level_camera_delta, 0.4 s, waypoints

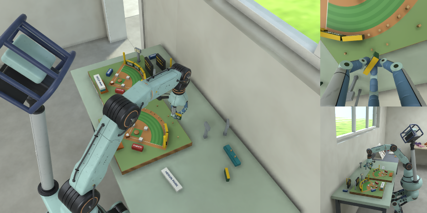R 72 1065 924, -2 100 -5, 43 6 90, 8, tips 0 -18 147, 7 5 145, -8 5 145. Base. Camera 1154, -1 74 68, 100 1 0

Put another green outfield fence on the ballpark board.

R445500497497567501492t500510495i494495496m506496496 B500500500
